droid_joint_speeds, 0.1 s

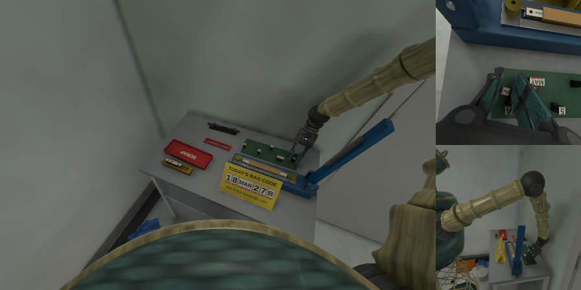R joints 127 34 2 101 -19 -48 32, 617 -402 46, -33 27 -90, 62 79 1, 24. Torso joints 686. Base. Head -2 49. Camera 128 -4 731, 65 -3 -76, -4 -100 0

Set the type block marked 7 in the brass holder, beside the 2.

[0.00, 0.00, 0.00, 0.00, 0.00, 0.00, 0.00, 0.94, 0.000, 0.000, 0.000, 0.00, 0.00, 0.00]
